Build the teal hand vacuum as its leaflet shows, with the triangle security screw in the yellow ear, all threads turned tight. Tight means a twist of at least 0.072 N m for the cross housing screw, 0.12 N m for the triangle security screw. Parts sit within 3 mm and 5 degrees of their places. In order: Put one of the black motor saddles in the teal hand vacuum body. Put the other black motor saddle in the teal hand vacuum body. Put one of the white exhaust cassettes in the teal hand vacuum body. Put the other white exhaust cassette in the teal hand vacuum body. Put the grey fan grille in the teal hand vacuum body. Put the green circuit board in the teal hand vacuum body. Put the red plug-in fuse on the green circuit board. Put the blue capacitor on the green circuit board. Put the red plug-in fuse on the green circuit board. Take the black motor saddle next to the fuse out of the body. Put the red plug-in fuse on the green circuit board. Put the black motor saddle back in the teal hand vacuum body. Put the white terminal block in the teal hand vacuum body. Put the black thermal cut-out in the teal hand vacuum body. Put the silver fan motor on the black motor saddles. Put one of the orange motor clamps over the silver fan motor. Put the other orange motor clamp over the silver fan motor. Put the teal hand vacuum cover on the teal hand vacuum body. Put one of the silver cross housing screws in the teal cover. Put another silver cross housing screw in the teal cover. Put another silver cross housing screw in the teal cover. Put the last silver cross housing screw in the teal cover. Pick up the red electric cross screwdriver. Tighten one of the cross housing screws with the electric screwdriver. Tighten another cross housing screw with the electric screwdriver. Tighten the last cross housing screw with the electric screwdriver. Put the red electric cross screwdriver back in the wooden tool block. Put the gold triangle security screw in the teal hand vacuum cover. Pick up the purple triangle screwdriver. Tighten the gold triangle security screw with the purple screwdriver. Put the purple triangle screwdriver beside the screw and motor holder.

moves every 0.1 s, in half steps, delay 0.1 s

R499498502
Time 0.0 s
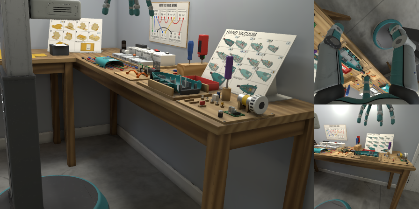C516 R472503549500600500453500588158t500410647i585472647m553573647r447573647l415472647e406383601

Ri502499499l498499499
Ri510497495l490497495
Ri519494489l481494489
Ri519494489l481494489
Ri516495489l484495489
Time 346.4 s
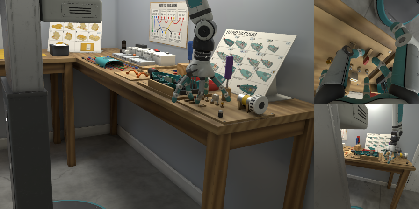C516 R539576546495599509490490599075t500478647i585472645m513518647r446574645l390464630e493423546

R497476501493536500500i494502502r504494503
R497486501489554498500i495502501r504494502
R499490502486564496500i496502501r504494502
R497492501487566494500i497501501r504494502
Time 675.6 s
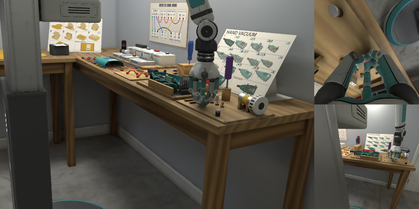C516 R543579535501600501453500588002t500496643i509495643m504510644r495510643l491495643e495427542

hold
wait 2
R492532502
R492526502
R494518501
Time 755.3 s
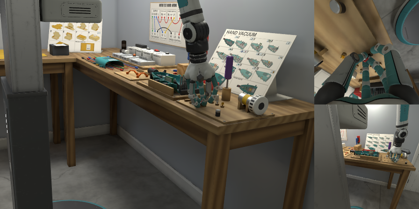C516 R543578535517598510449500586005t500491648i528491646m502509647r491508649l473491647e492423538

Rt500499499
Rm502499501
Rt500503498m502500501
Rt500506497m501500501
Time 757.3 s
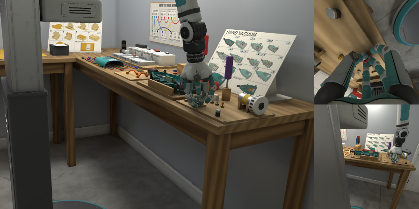C516 R540578534516598510449500586006t500492647i528491646m505511649r492509649l473491647e491422537

Rt500503499m499498499
Rt500502499m500498499
hold
R497498501500498500500t500500498
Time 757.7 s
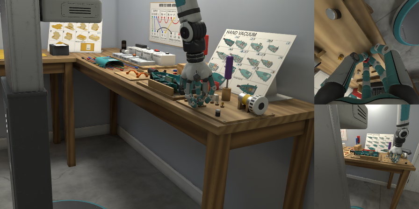C516 R540578533516598510449500586006t500492647i528491646m505511649r492510649l473491647e491422537

R501498503500494500500t500499499m500499499
R507496504500488500500t500501499
R513496506500484500500
R514498508500484500500t500504499
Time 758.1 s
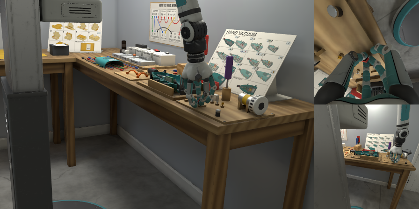C516 R541577534515598511443500582007t500490647i528491646m506510648r493509649l473491647e491423537

R512498507t500505499
R509500505r504496497
Rt500505498
R499502502t500505497
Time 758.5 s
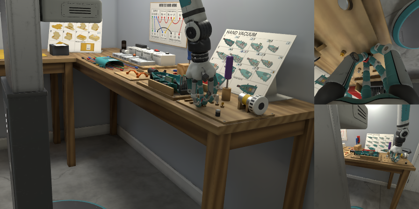C516 R543577535514598511439500579006t500491648i528491646m506510648r493509649l473491647e492423538

hold
hold
Rt500496500m502502500r500499500
Rr499500500
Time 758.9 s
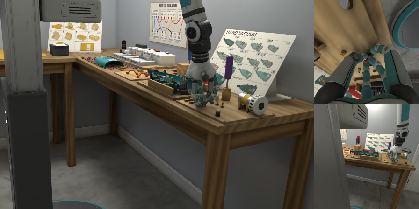C516 R543577535514598511439500579006t500492647i528491646m506510648r493509649l473491647e492424538

Rr500500501
Rt500496500m502504501r501500500
Rt500499500m502505502
Rm501505502
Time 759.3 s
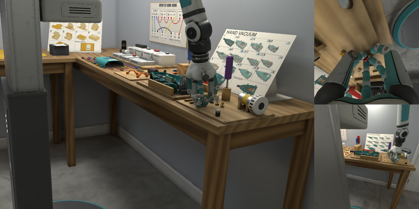C516 R544578536515598511439500579010t500487647i528491646m507511647r492509649l473491647e492424538

Rt500501500m500503501
Rt500501500m498503501
Rm498501501
Rm497500500
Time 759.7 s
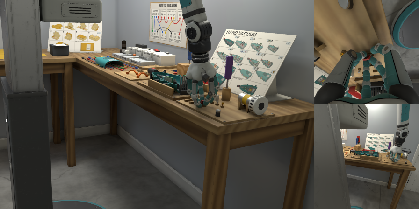C516 R544578535515598511439500579009t500487647i528491646m507511647r493509649l473491647e492424538

hold
Rm499501501
Rm500501501
Rt500497499i503499499m501503500r499503500l497499499
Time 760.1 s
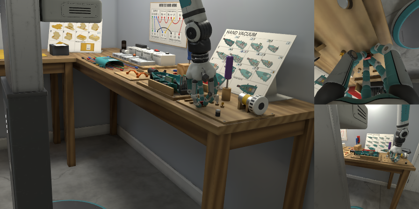C516 R543578536514598512439500579008t500488647i528491646m506511647r492509649l473491647e492424538

Rm501503500
Ri503499500
Rt500496500i505499501m501503500r499503500l496499500
Ri505499501l496499501
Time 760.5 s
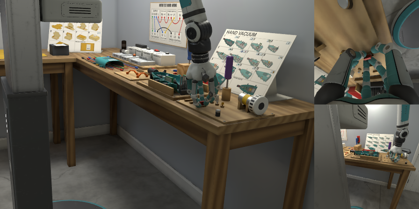C516 R544578536515598512439500579013t500485646i530490646m506512646r491512649l470490646e492424538

Rr499502500l495498501
Rm503502500r499502500
Rm503501500r498502500l498499500
Rm503501500r498502500
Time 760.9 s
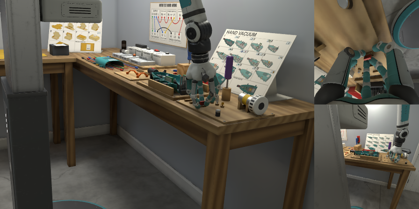C516 R543578536515598512439500579018t500482647i535489647m508514646r490514649l466489647e492424538

Rm503502500r498502500
Rr499502500
Rr499502500
Rr499502500
Rr499501498
R497498501497504505500r500500498
